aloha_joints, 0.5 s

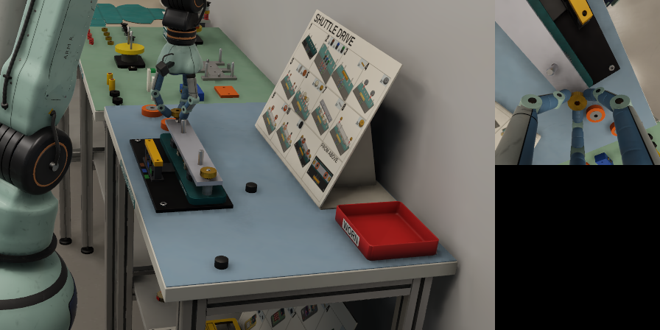R joints -44 1 112 -9 60 -67, 281 262 79, -1 0 -100, -42 91 0, 23, tips 0 -20 146, 17 9 146, -17 10 146. Torso joints 147. Base. Camera -56 -1230 639, 29 87 -40, 96 -29 8
[-0.769, 0.013, 1.950, -0.155, 1.047, -1.167, 0.16, 0.000, -0.020, 0.146, 0.017, 0.009, 0.146, -0.017, 0.010, 0.146, 0.147, 0.000, 0.000, 0.000]

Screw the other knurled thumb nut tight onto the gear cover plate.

[-0.766, 0.024, 1.964, -0.157, 1.023, -1.165, 0.06, 0.000, -0.006, 0.139, -0.002, -0.002, 0.135, 0.002, 0.000, 0.135, 0.147, 0.000, 0.000, 0.000]
